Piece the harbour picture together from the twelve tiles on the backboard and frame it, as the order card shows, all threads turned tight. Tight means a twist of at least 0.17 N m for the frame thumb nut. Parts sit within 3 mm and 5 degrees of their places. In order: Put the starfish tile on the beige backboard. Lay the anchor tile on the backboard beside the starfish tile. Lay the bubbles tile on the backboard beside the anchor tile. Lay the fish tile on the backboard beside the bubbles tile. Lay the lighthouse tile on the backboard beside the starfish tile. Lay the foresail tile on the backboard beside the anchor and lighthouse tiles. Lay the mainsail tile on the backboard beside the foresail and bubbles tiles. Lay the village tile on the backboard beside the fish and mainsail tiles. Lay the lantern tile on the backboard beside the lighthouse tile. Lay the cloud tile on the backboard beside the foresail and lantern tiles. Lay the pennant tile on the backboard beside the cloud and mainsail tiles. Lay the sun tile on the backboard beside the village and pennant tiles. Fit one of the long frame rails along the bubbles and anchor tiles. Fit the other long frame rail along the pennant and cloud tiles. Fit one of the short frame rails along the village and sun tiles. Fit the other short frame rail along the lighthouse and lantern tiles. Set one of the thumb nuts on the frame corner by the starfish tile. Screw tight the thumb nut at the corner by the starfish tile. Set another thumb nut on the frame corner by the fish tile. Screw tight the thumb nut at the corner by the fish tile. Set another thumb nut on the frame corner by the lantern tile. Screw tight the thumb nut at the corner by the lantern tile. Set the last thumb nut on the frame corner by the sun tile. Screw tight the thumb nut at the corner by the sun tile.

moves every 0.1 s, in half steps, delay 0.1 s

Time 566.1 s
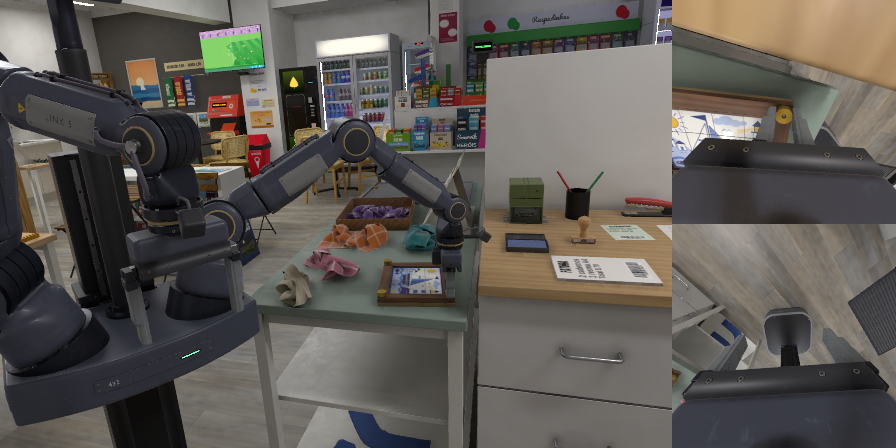C517 R451576383500600500420500441110e379495409 L565642528500600500477500403022e506534510

L497496501498608499500
L497496501500606500500
L497496501500608500500
L497496501498608499500
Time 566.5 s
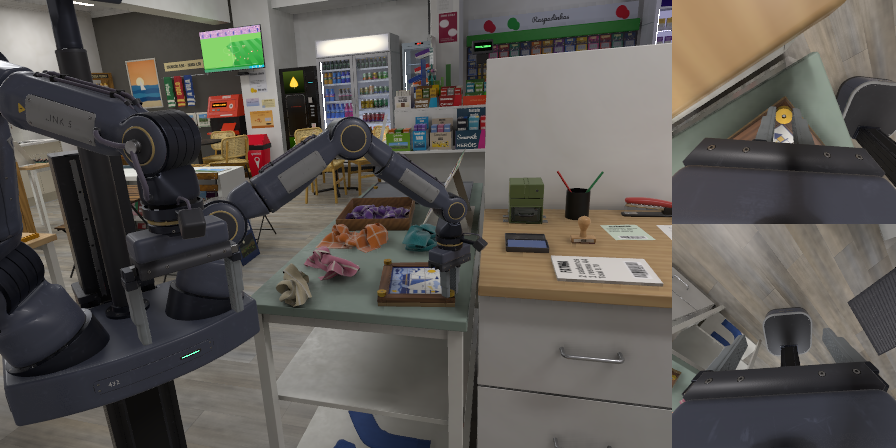C517 R451576383500600500420500441110e379495409 L565642528500600500410500456022e504535517

L497496501498608499500
L497496501500606500500
L497496501500606500500
L497496501498606499500
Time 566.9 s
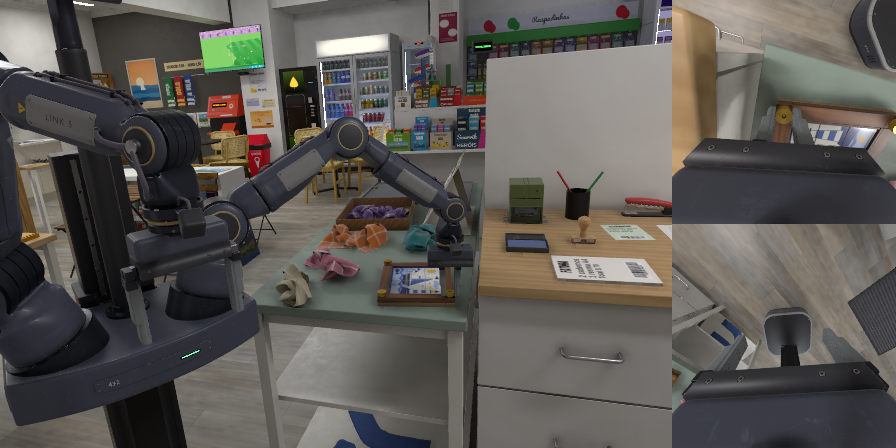C517 R451576383500600500420500441110e379495409 L565642528500600500403500523022e503535520

L497496501498596499500
L497496501498576499500
L497496501500548500500
L497496501500522500500
